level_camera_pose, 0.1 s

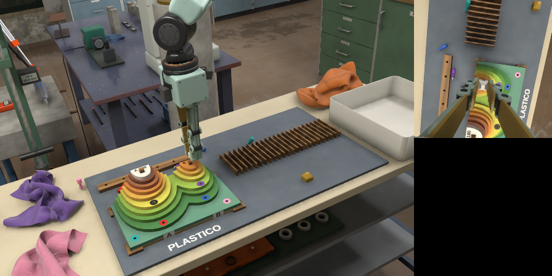R -93 615 957, 2 100 0, 45 -1 -89, 23. Camera 751, -5 52 85, 100 9 0
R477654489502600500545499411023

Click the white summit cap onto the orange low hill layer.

R474655489500600500545500411012
